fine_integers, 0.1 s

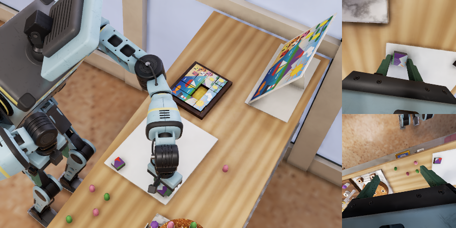R 357 -244 224, 0 0 -100, 0 100 0, 110. L 614 -17 31, -1 0 -100, -99 11 1, 43. Base. Camera 1023 -700 1579, -29 50 -81, 82 57 5
35688,-24367,22353,1,-31415,-4,11000,61417,-1691,3145,20900,-23374,-60,4300,0,0,0

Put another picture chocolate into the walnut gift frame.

35686,-24371,22353,8,-31417,-5,11000,61393,-1720,3077,20896,-23373,-54,3000,0,7,0
